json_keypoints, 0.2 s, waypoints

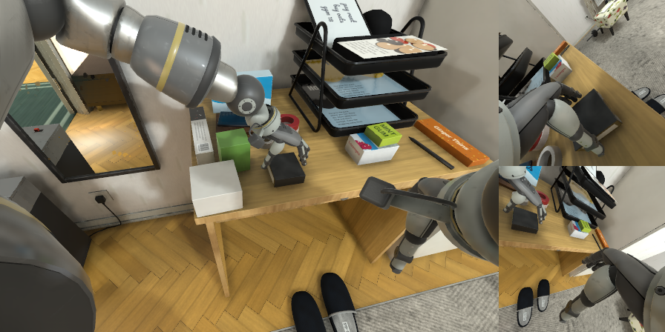R 577 -44 896, 0 0 -100, 100 0 0, 81, tips 13 -10 103, 18 89 104, 3 90 105, -11 90 102, -24 88 86. L 719 183 777, -2 2 -100, -69 72 3, 81, tips 13 10 103, 18 -89 104, 3 -90 105, -11 -90 102, -24 -88 86. Camera 352 44 1157, 59 38 -71, 55 -84 0
{"right": {"points": [577.6, -43.6, 1016.2, 526.8, -44.0, 896.4, 627.4, -44.0, 896.0], "thumb": [12.5, -10.4, 103.3], "index": [17.8, 89.0, 104.3], "middle": [3.3, 89.6, 105.3], "ring": [-10.6, 89.9, 102.2], "little": [-23.7, 87.8, 85.8]}, "left": {"points": [721.8, 180.6, 897.0, 684.5, 219.0, 778.4, 754.4, 146.7, 775.7], "thumb": [12.6, 10.3, 103.3], "index": [17.7, -89.0, 104.3], "middle": [3.4, -89.5, 105.3], "ring": [-10.6, -90.1, 102.1], "little": [-23.6, -87.9, 85.7]}}

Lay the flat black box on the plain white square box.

{"right": {"points": [577.4, -43.4, 1016.3, 526.7, -43.9, 896.5, 627.3, -43.8, 896.1]}, "left": {"points": [721.7, 180.6, 885.0, 684.4, 219.0, 766.4, 754.4, 146.7, 763.7]}}
